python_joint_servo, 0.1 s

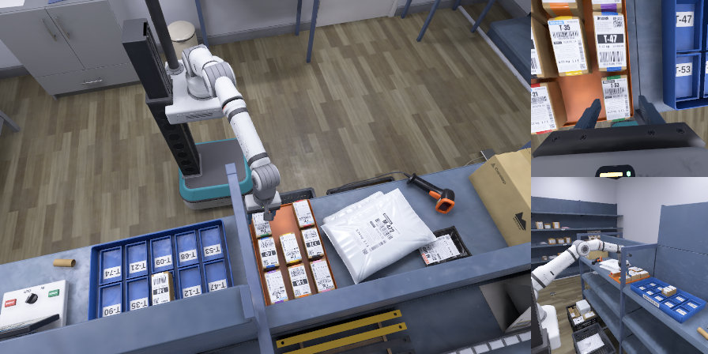R joints 74 55 50 -10 66 15, 226 -733 91, -12 -19 -97, -99 -6 13, 68. Torso joints 547. Base. Camera 194 -1120 1112, 6 47 -88, 99 -16 -1
arm.servo_j([1.299, 0.963, 0.871, -0.181, 1.161, 0.264])
arm.gripper.move(0.068)
torso.move(0.547)
base.move(0.000, 0.000, 0.000)

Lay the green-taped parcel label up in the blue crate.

arm.servo_j([1.304, 0.979, 0.857, -0.166, 1.159, 0.247])
base.move(0.000, 0.000, 0.001)
